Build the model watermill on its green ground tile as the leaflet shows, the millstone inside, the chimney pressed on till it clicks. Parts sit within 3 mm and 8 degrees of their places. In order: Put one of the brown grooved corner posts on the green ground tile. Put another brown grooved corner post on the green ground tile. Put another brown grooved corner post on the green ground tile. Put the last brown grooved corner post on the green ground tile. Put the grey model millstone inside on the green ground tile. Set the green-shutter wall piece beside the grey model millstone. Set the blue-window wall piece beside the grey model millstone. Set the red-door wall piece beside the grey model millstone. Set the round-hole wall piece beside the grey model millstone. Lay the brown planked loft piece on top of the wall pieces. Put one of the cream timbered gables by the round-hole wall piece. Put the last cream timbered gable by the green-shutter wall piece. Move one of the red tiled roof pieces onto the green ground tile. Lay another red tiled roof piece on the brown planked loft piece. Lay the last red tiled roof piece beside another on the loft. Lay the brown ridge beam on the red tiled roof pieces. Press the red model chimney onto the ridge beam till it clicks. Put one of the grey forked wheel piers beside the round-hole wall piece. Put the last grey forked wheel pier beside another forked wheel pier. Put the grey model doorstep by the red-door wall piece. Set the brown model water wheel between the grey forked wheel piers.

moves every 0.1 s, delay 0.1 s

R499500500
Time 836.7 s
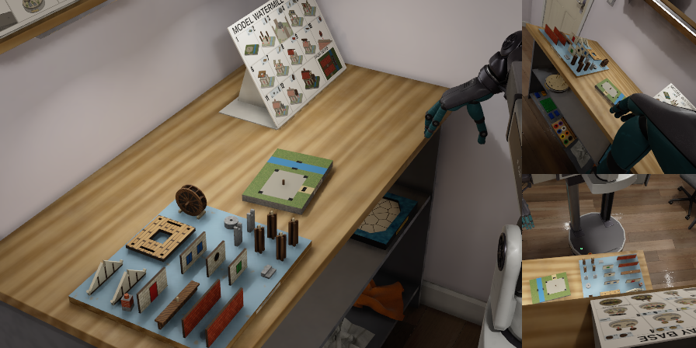C534 R601725615499600500403499525093t515490622i521603619m504605623r487605619l472601598e624677587

R499500500500502500500
R499499499500505500500
R499499499500508499500
R498499499500510499500
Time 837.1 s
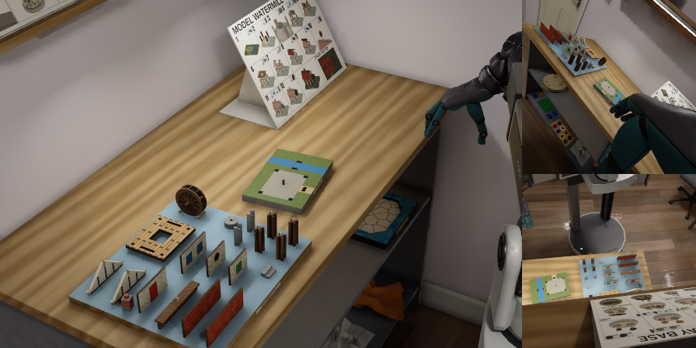C534 R601725615499600500404499529093t515490622i521603619m504605623r487605619l472601598e624677587

R496499499500510500500
R492499496500506500500
R483499491500503500500
R471497486
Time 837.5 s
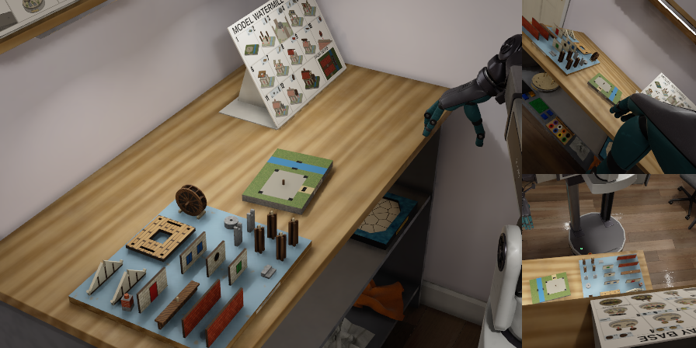C534 R599724614500600500408500540093t515490622i521603619m504605623r487605619l472601598e622677583

R461496480
R454496476
R450496474500501500500
R448496474
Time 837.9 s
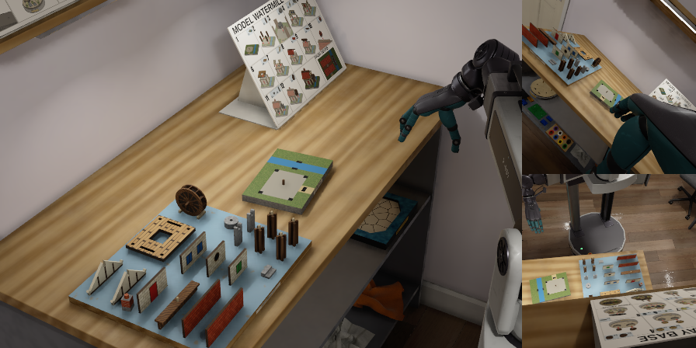C534 R583723606500600500409500541093t515490622i521603619m504605623r487605619l472602598e610676575

R448496474
R449495474500501500500
R449495474
R462497482
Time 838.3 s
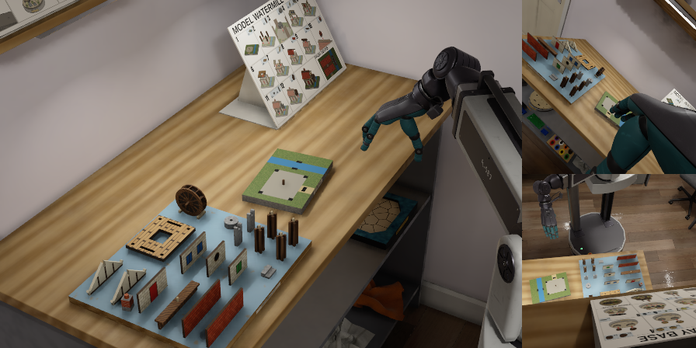C534 R561721595501600500410501543093t515490622i521603619m504605623r487605619l472602598e592675563

R481499492
R495499499
hold
hold
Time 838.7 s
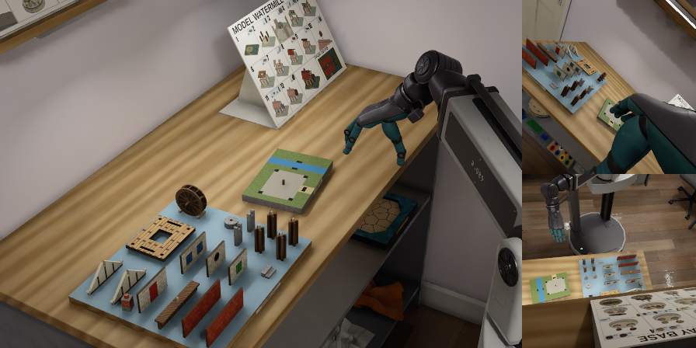C534 R554721591500600500410500543093t515490622i521603619m504605623r487605619l472602598e585674559

hold
hold
hold
R498501500
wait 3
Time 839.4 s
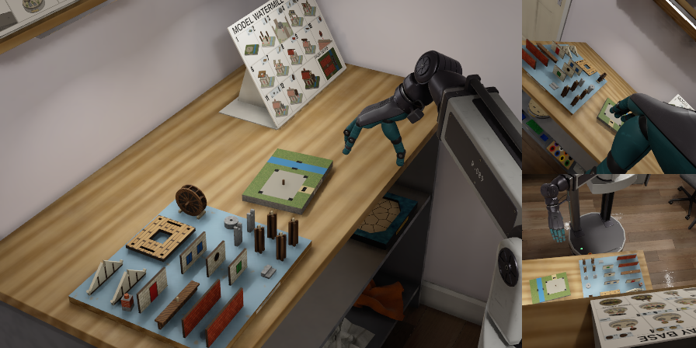C534 R554721591500600500409500543093t515490622i521603619m504605623r487605619l472602598e584674559

B498497500
B491489500
B483480500
B476472500
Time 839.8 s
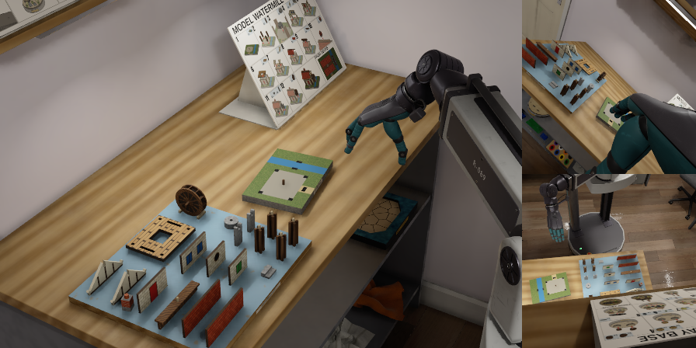C534 R556721593500600500409500542093t515490622i521603619m504605623r487605619l472602598e586674561

B472466500
B470463500
B472465500
B475470500
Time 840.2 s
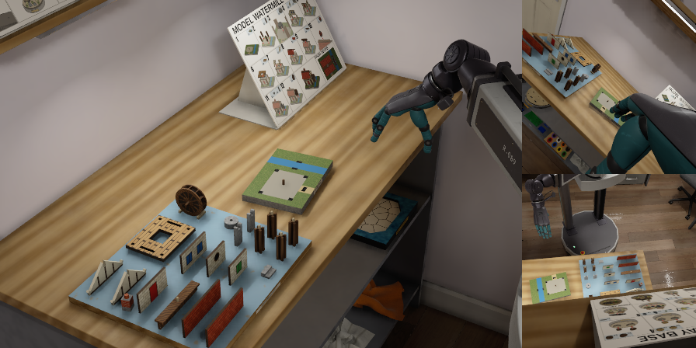C534 R572721605500600500409500543093t515490622i521603619m504605623r487605619l472602598e600674571

B482478500
B490488500
hold
R497499498
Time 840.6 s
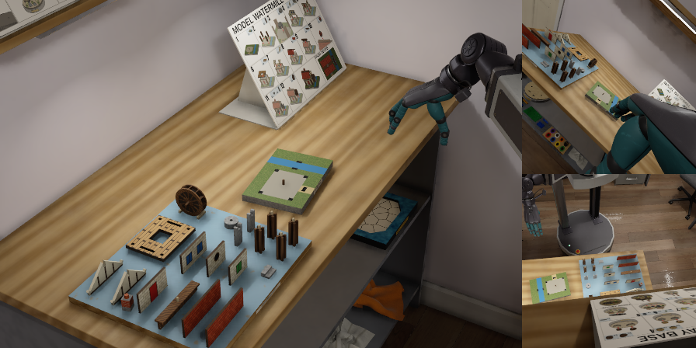C534 R580721611500600499409500543093t515490622i521603619m504605623r487605619l472602598e610674578

hold
hold
hold
hold
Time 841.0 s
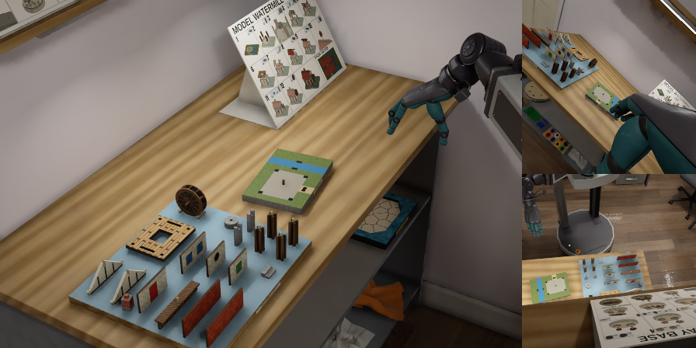C534 R579721610500600500409500543093t515490622i521603619m504605623r487605619l472602598e610674578

hold
R499501500
R499505500e500505500
R499512500e500512500
R499519500e500519500
R499524500e500524500
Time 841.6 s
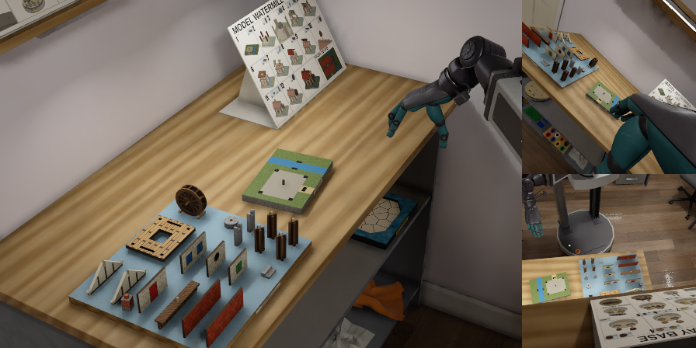C534 R579723610500600500409500543093t515490622i521603619m504605623r487605619l472602598e610677578

R499528500e500527500
R499524500e501523499
R499520500e500520500
R499519500e500519500
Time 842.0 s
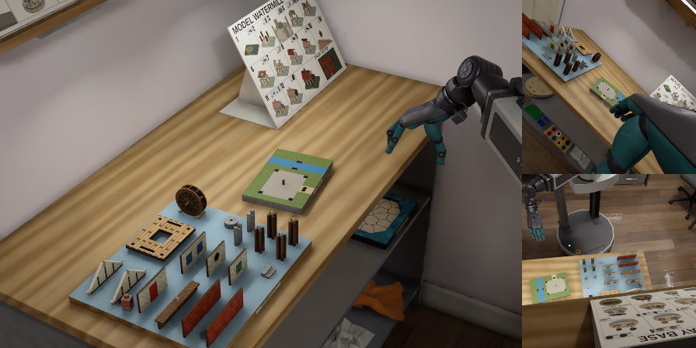C534 R579734610500600500409500542093t515490622i521603619m504605623r487605619l472602598e610687578

R499518500e500519500
R499520500e500520500
R499519500e500519500
R499518500e500518500
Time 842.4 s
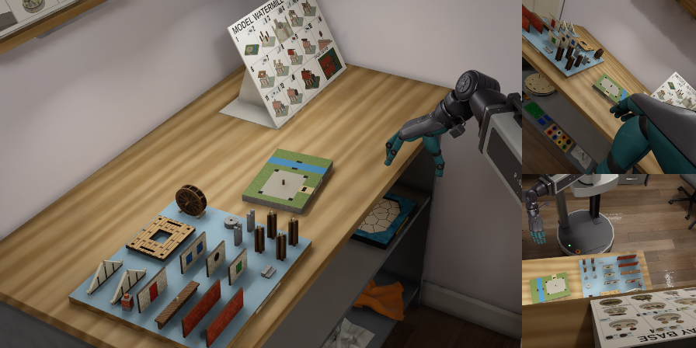C534 R579742610500600500409500543093t515490622i521603619m504605623r487605619l472602598e610695578

R499518500e500518500
R499517500e500517500
R499511500e500512500
Re500507500
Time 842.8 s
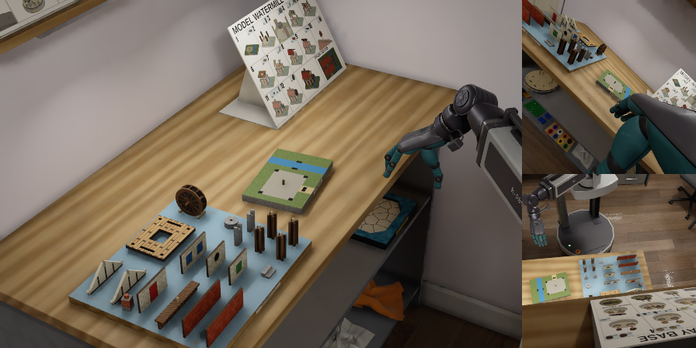C534 R579749610500600500409500543093t515490622i521603619m504605623r487605619l472602598e610702578

hold
hold
hold
hold
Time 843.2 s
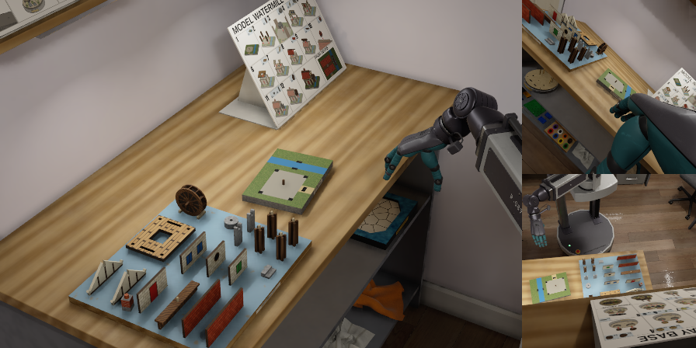C534 R579750610500600500409500543093t515490622i521603619m504605623r487605619l472602598e610704578

hold
Ri499500500m500491501r500497501
Ri497500500m500472498r500477503l501490505
Ri495500500m501446483r501446491l503466506
Rm502443468r503436470l507442491
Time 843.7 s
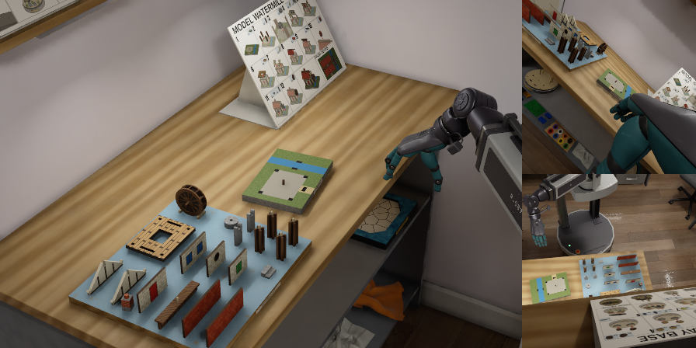C534 R579751610500600500409500543093t515490622i521603619m504600624r487604620l472601599e610704578

Ri497500500m502460467r503452461l508445473
Rr502477466l506464467
Rm501495490r501493483l504487481
hold
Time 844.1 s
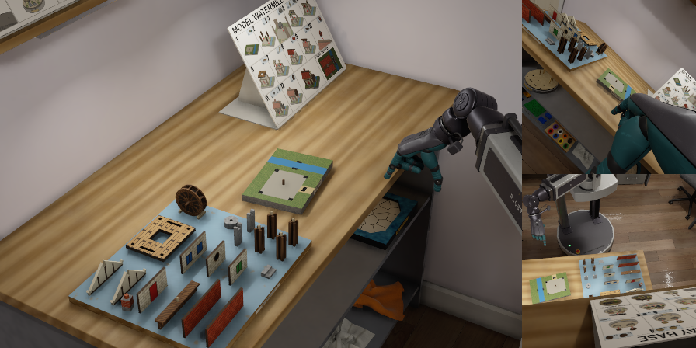C534 R579751610500600500410500543065t515490622i516603619m506538590r490534586l479536581e610704578

R496500499t500503500i500498501r501499497l502499495
R490500497t500506500i500495502l502499496
R481499495t500509500i500492502
R470498493500501500500t500510500i500490503r500500499
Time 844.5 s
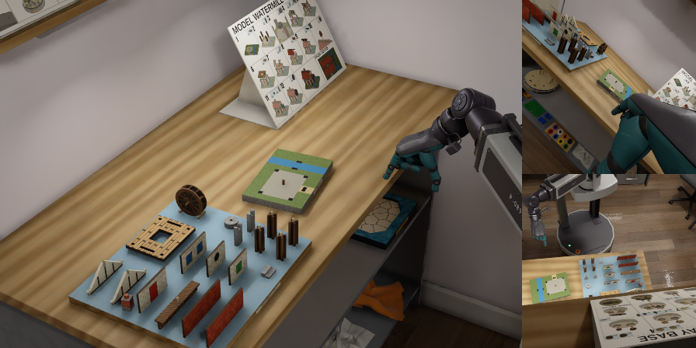C534 R578751610500600500409500543061t515493622i516601619m506537587r491532579l481533572e609704578

R460497490t500511500i500490502
R453496487500502500500t500511500
R450496484t500511500i500493501
R449496483501502501500t500509500i499492501
